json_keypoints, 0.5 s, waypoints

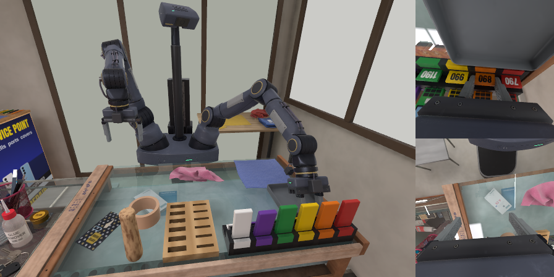R 387 -182 1101, 0 0 -100, 0 100 0, 110. L 689 443 959, 57 3 -82, -6 100 0, 43. Base. Camera 1100 83 1405, -91 8 -40, 8 100 2
{"right": {"points": [387.3, -181.7, 1220.9, 387.1, -246.8, 1101.0, 387.0, -116.8, 1100.9]}, "left": {"points": [620.0, 439.8, 1057.4, 686.8, 474.9, 958.9, 690.4, 411.9, 959.1]}, "base": [0.0, 0.0, 0.000]}

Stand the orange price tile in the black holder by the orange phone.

{"right": {"points": [386.9, -181.9, 1221.2, 386.8, -246.9, 1101.3, 386.7, -116.9, 1101.2]}, "left": {"points": [620.7, 439.4, 1057.2, 687.1, 482.0, 958.7, 691.5, 404.1, 958.9]}, "base": [0.0, 0.1, 0.000]}
